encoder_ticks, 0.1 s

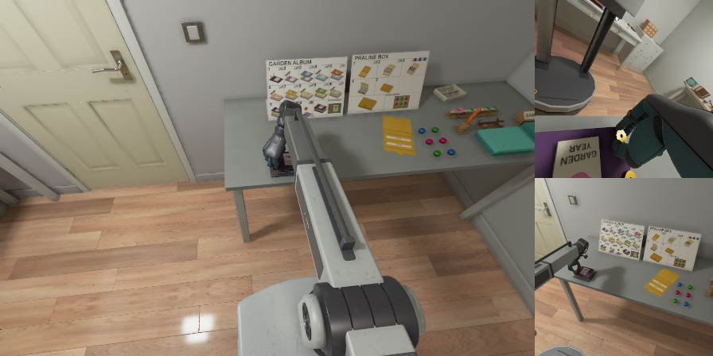R joints 1 79 229 24 -107 -139, 652 46 59, 1 0 -100, -76 65 0, 14, tips 16 33 122, 23 61 123, 6 62 123, -8 31 76, -18 32 68. Torso joints 675. Base. Camera 26 162 864, 57 -7 -82, -12 -99 0
2063,2946,229,2318,827,463,14,16,33,122,23,61,123,6,62,123,-8,31,76,-18,32,68,675,0,0,2048

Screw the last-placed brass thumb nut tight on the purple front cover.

2070,2945,222,2343,851,514,0,17,44,119,22,57,122,6,56,121,-8,30,72,-16,31,64,675,0,0,2048
